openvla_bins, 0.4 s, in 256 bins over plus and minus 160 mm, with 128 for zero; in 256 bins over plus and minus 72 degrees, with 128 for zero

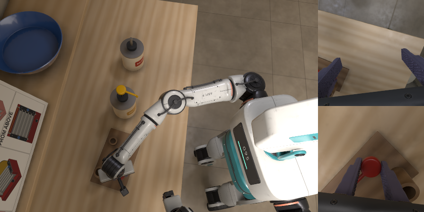R -169 299 1115, -5 36 93, -95 27 -16, 40. L 44 371 857, -5 36 93, 28 90 -33, 128. Base. Camera 1217, 5 -36 -93

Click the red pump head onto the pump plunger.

130 112 122 128 130 132 3 128 128 128 128 128 128 255 128 128 128
